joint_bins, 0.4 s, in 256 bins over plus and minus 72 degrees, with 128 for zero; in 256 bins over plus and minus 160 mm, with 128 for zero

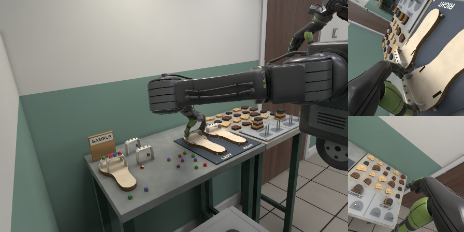R joints 121 68 -78 122 -89 96 -127, 395 -271 350, 0 0 -100, 100 0 0, 96, tips 15 -12 123, 21 106 124, 4 106 125, -13 107 122, -28 104 102. L joints 83 57 -100 95 103 -35 -60, 539 219 45, 37 6 -93, -17 99 -1, 75, tips 15 -2 125, 24 -93 126, 6 -91 125, -10 -43 56, -22 -42 51. Torso joints 381. Camera -267 688 424, 86 -40 -30, -44 -90 -7

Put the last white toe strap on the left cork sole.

128 128 128 128 128 128 128 255 128 128 128 128 128 128 128 128 128 128 128 128 128 128 128 128 128 128 128 128 128 128 225 128 144 127 128 119 127 128 118 128 128 128 128 128 128 128 128
